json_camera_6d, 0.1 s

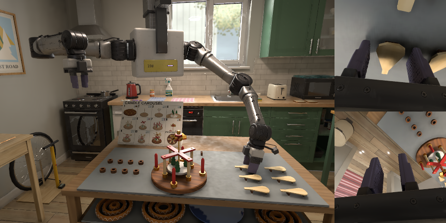R -360 -110 799, 2 97 23, 67 -18 72, 28. L 392 259 918, -16 95 25, -12 24 -96, 62. Base. Camera 1360, -1 -97 -23
{"right": {"position": [-0.360, -0.110, 0.799], "rotation": [-0.743, -0.138, 0.655, 0.669, -0.181, 0.721], "gripper": 0.028}, "left": {"position": [0.392, 0.259, 0.918], "rotation": [0.980, 0.182, -0.077, -0.119, 0.237, -0.964], "gripper": 0.062}, "base": [0.000, 0.000, 0.000]}

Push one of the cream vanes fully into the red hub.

{"right": {"position": [-0.360, -0.110, 0.799], "rotation": [-0.743, -0.138, 0.655, 0.669, -0.181, 0.720], "gripper": 0.028}, "left": {"position": [0.392, 0.259, 0.918], "rotation": [0.981, 0.180, -0.077, -0.119, 0.237, -0.964], "gripper": 0.031}, "base": [0.000, 0.000, 0.000]}
